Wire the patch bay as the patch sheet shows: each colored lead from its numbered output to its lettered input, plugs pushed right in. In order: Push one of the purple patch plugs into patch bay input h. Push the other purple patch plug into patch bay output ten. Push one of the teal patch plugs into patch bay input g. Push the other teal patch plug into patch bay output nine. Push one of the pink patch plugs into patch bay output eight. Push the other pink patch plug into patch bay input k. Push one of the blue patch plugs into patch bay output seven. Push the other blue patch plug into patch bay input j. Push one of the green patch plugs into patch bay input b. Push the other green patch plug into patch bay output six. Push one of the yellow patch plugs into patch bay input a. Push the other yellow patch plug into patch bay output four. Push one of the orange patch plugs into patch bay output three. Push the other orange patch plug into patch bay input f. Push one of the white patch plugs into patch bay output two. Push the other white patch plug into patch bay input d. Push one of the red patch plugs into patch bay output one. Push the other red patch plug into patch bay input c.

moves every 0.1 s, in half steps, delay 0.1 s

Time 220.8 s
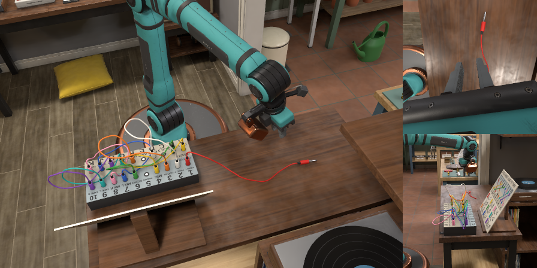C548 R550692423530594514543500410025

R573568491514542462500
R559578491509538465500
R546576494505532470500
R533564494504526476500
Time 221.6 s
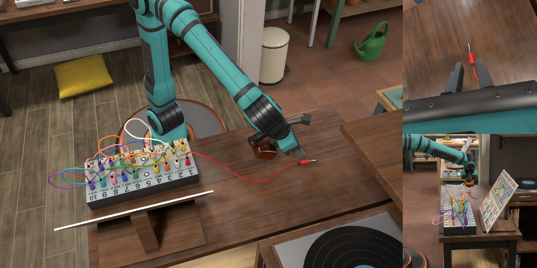C548 R564710421558581509514500401025

R498498502
hold
R498498502500500498500
R497498504
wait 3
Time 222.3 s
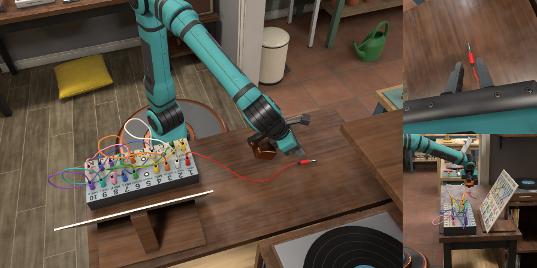C548 R564710421558581509514500401025

R500502502
R512524504
R525550506
R531568507
R525570506
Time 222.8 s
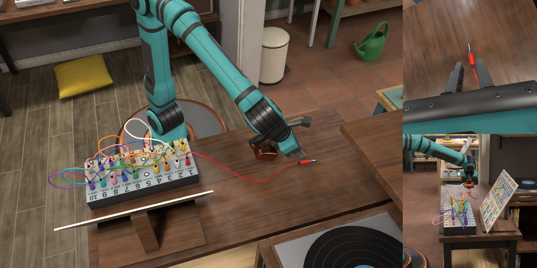C548 R567716422558581509514500401025

R516558504
R506544503
R500524502
R498510502
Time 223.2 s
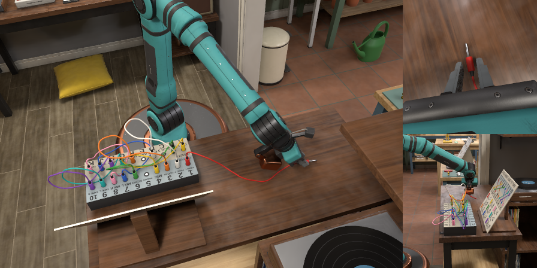C548 R570727422558581509514500401025

hold
hold
R500498502500500500475
hold
